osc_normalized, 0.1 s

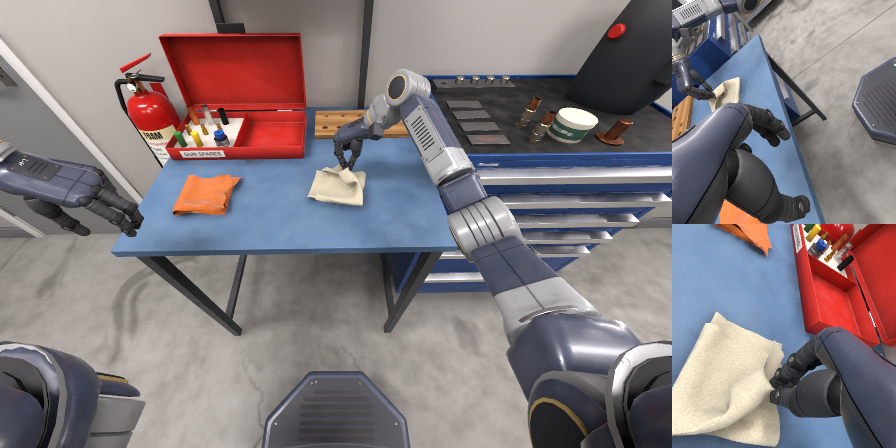R 649 -30 907, 0 0 -100, 40 92 0, 0, tips 15 40 126, 22 51 126, 7 51 127, -10 43 56, -22 42 51. L 363 392 1000, 0 0 -100, -8 100 0, 65, tips 15 -7 124, 24 -86 125, 7 -87 125, -10 -41 66, -21 -39 59. Base. Head 0 52. Camera 109 2 1339, 61 0 -79, 0 -100 0

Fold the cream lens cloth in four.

[-0.030, 0.006, 0.030, 0.000, 0.000, 0.000, 1.00, 0.000, 0.000, 0.000, 0.000, 0.000, 0.000, 0.000, 0.000, 0.000, 0.000, 0.000, 0.000, 0.000, 0.000, 0.000, 0.000, 0.000, 0.000, 0.000, 0.000, 0.000, -0.34, 0.000, 0.000, 0.000, 0.000, 0.000, 0.000, 0.000, 0.000, 0.000, 0.000, 0.000, 0.000, 0.000, 0.000, 0.000, 0.000, 0.000, 0.000, 0.000, 0.000]
